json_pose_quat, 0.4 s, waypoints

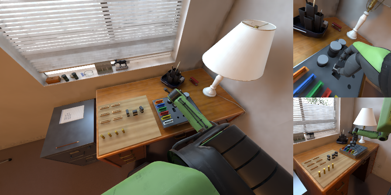R 433 -464 136, 14 3 -99, 7 -100 -2, 15, tips 15 31 124, 24 61 125, 6 61 125, -10 43 55. Base. Head -28 52. Camera 116 -36 812, 54 -29 -79, -47 -88 0
{"arm": {"position": [0.433, -0.464, 0.136], "rotation": [0.013, -0.997, -0.036, -0.073], "gripper": 0.015, "thumb": [0.015, 0.031, 0.124], "index": [0.024, 0.061, 0.125], "middle": [0.006, 0.061, 0.125], "ring": [-0.010, 0.043, 0.055]}, "base": [0.000, 0.000, 0.000], "head": [-0.488, 0.907]}

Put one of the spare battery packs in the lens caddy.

{"arm": {"position": [0.409, -0.510, 0.112], "rotation": [-0.001, -0.993, 0.086, -0.079], "gripper": 0.001, "thumb": [0.016, 0.044, 0.121], "index": [0.023, 0.055, 0.123], "middle": [0.005, 0.054, 0.122]}, "head": [-0.485, 0.907]}
